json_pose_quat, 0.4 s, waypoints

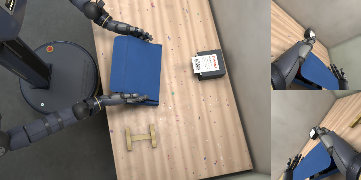R 493 -179 180, 38 92 -7, 89 -39 -22, 30, tips 56 104 74, 27 144 97, 5 153 102, -18 142 100, -40 122 87. L 494 -34 180, 36 -93 -7, -90 -36 22, 29, tips 55 -104 74, 26 -143 97, 4 -153 102, -19 -143 99, -39 -123 85. Base. Camera 535 -454 1266, -1 21 -98, 100 6 1
{"right": {"position": [0.493, -0.179, 0.180], "rotation": [0.439, -0.651, -0.336, -0.520], "gripper": 0.030, "thumb": [0.056, 0.104, 0.074], "index": [0.027, 0.144, 0.097], "middle": [0.005, 0.153, 0.102], "ring": [-0.018, 0.142, 0.100], "little": [-0.040, 0.122, 0.087]}, "left": {"position": [0.494, -0.034, 0.180], "rotation": [0.445, 0.646, -0.346, 0.515], "gripper": 0.029, "thumb": [0.055, -0.104, 0.074], "index": [0.026, -0.143, 0.097], "middle": [0.004, -0.153, 0.102], "ring": [-0.019, -0.143, 0.099], "little": [-0.039, -0.123, 0.085]}, "base": [0.000, 0.000, 0.000]}

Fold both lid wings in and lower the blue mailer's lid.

{"right": {"position": [0.491, -0.174, 0.178], "rotation": [0.453, -0.640, -0.335, -0.523], "index": [0.027, 0.144, 0.096], "middle": [0.004, 0.153, 0.102], "ring": [-0.025, 0.140, 0.101], "little": [-0.037, 0.122, 0.087]}, "left": {"position": [0.492, -0.040, 0.177], "rotation": [0.459, 0.636, -0.343, 0.516], "ring": [-0.024, -0.135, 0.107], "little": [-0.038, -0.122, 0.087]}, "base": [0.000, 0.000, -0.001]}
